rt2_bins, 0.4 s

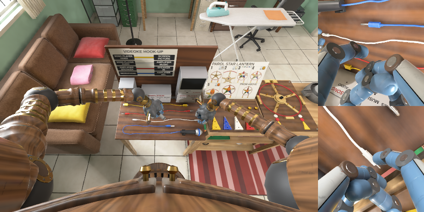R 543 -312 34, -1 16 -99, -1 -99 -16, 0, tips 0 20 148, 18 0 179, 0 -23 109, -18 0 179. L 525 -21 127, -4 -49 -87, -64 68 -36, 0, tips 0 -20 148, 20 0 179, 0 24 109, -20 0 179. Base. Head 0 60. Camera 104 -2 1010, 49 0 -87, 0 -100 0

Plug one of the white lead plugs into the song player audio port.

0 128 129 117 128 128 128 255 128 128 127 128 128 128 128 128 128 128 128 128 128 128 128 128 128 128 255 128 128 127 128 128 128 128 128 128 128 128 128 128 128 128 128 128
